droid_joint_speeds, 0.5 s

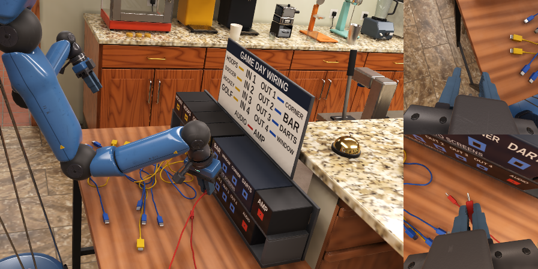R joints 21 18 101 18 -101 -49, 579 -329 951, 37 19 -91, 56 -82 5, 11. L joints 57 2 118 40 -112 -65, 383 440 956, 52 -29 -81, -46 -89 2, 34. Torso joints 702. Base. Camera 76 -1300 1662, 38 81 -44, 92 -36 14

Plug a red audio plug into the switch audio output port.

[0.02, 0.16, -0.24, -0.20, 0.18, 0.61, 1.00, 0.00, 0.00, 0.00, 0.00, 0.00, 0.00, 0.64, 0.000, 0.000, 0.000, 0.000]
